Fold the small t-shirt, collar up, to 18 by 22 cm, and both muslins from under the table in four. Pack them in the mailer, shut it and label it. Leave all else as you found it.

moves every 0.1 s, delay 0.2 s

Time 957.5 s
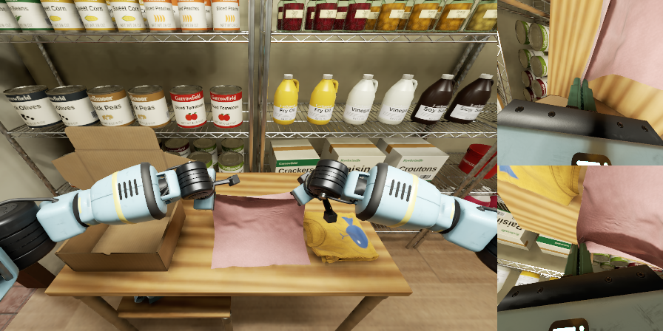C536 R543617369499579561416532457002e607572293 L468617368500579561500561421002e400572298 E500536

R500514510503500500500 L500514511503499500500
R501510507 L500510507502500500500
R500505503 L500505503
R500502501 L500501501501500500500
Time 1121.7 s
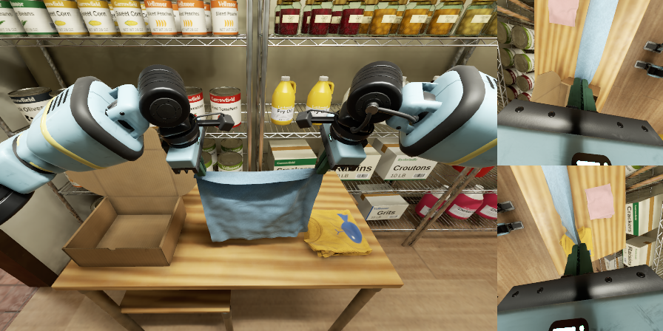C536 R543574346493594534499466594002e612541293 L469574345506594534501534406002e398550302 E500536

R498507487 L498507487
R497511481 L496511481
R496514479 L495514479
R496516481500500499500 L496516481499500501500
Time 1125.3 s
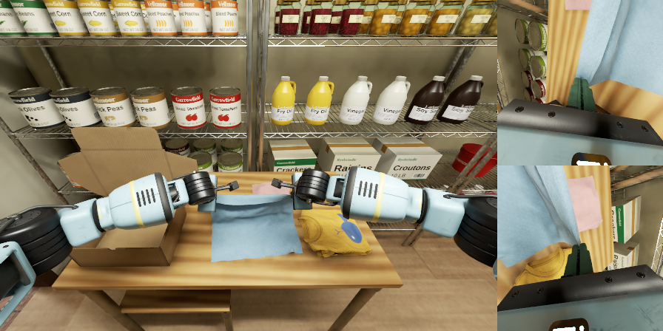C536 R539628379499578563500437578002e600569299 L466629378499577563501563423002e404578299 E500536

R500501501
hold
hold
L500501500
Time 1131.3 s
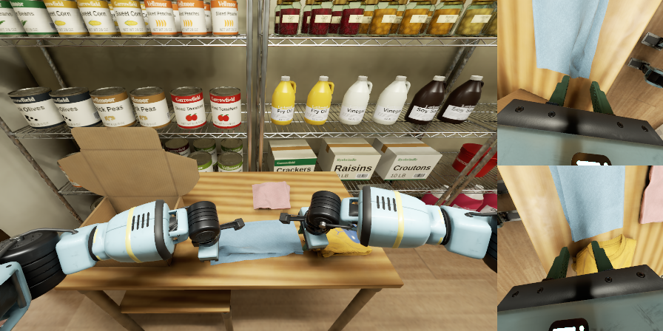C536 R544645344498597524490476597042e609570294 L470645336497597524509524403040e401586294 E500536

B504499500
B516496501
B531491501
B543487502
B548486502
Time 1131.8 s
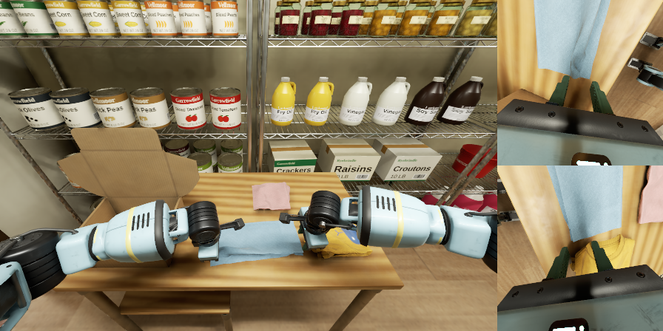C536 R544644345498597525490475596042e610571298 L471645337498597525509525404040e402586298 E500536

B544488502
R499499498 B533491501
R498498496500500500500 B517495500
hold
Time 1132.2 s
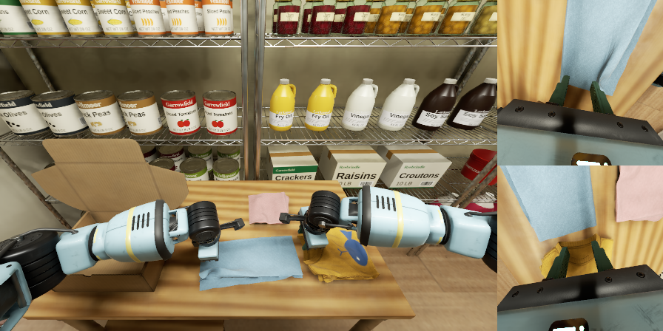C536 R543645344498597524490476597042e609570294 L470645336497597524510524403040e401586294 E500536

hold
hold
hold
hold
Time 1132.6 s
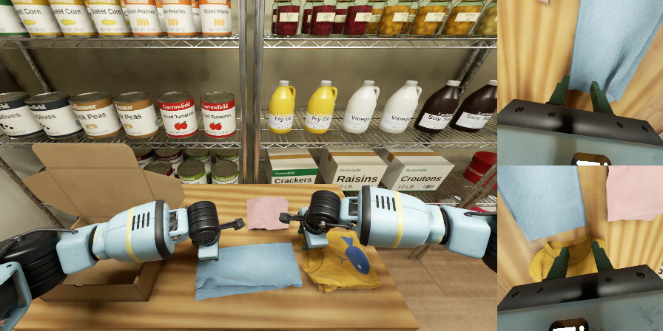C536 R543645344498597524490476597042e609571294 L470645337497597524509524403040e401586295 E500536

hold
hold
E500501
E500509
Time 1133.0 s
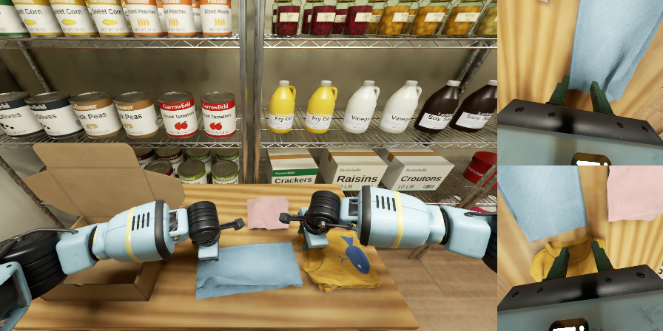C536 R543645344498597524490476597042e609570294 L470645336497597524509524403040e401586294 E500536

E500524
E500535
E500531
hold
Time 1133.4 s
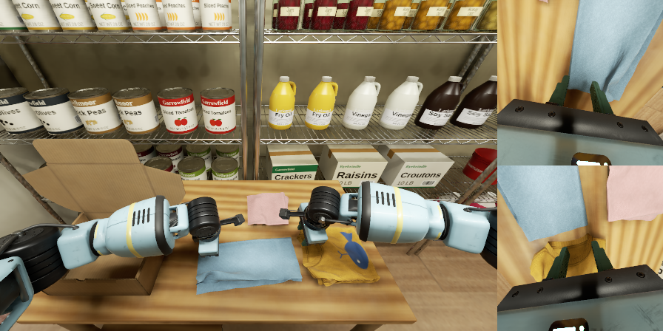C539 R543644344498597524490476597042e609569294 L470644337497597524510524403040e401585294 E500539

hold
hold
hold
hold
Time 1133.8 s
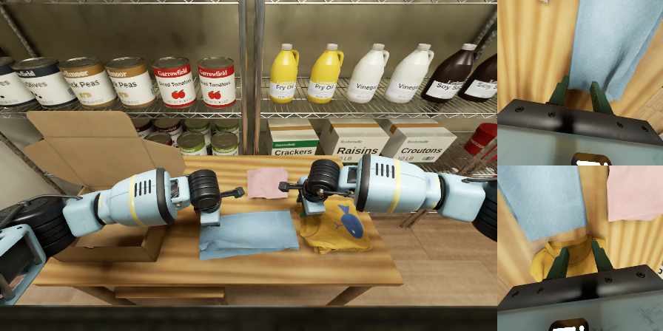C544 R543642345498597524490476597042e609568295 L470642338497597524510524403040e401583295 E500544

hold
R498500501499503500500 L501500497500497499500
R495500503498507501500 L503500494500494498500
R492499505497512502500 L504500491500490497500
R491499506497515502500 L505500489500487497500
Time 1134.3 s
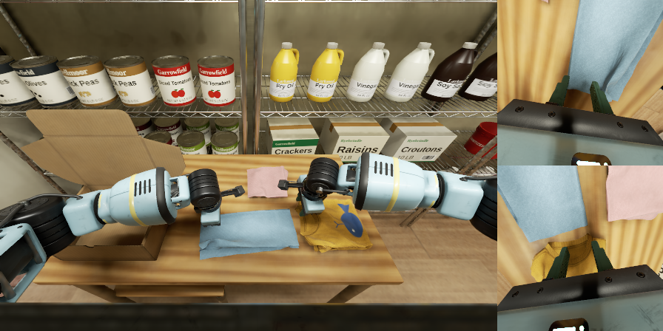C544 R542642346499597522495478597042e607568296 L471642337498597524514524404040e401584295 E500544

R489499505496516502500 L506501489500486496500
R489500505496517502500 L507501489500486496500
R488500505496517502500 L508500489499486496500
R487500504496517502500 L508500489500486496500
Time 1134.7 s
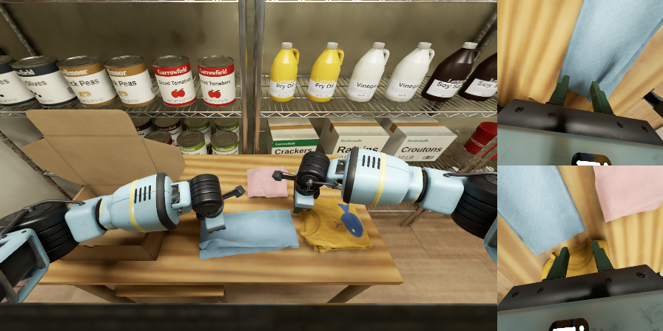C544 R538642348500598517519483597042e602570299 L473643332498597524534523409040e402587293 E500544

R487499504496516502500 L508500490500486496500
R486500504496516502500 L508500491500486496500
R485500504496516502500 L509501493500486496500
R485500503496517502500 L509501494499486496500
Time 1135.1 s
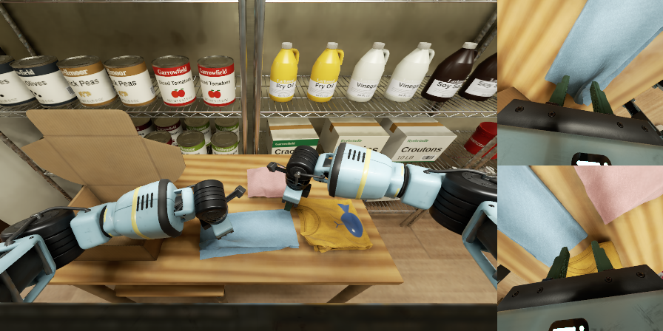C544 R532642350501599511542490590042e595571302 L477642328499597523554520418040e404591292 E500544

R485500502497517502500 L510500495499486496500
R484500501496516501500 L510501496500485496500
R482500500496516500500 L512501497500484497500
R480501500496515499500 L512501498500484497500e513506501
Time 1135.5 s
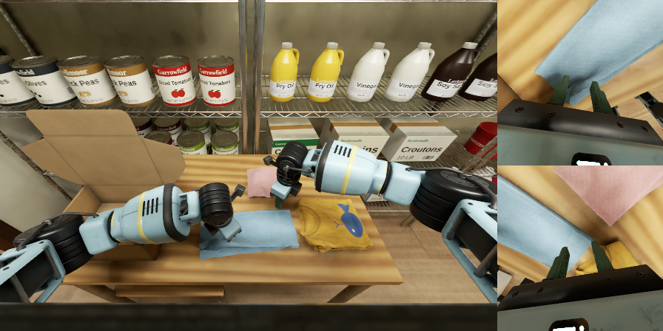C544 R526642351501600505563496577042e587573304 L481643325500597523571516432040e408595291 E500544

R478502499495515499500 L514502498500484497500
R476502499495515499500 L515502498500483496500
R475503499496515498500 L516502497500483496500
R474504498496516498500 L516503497500484497500
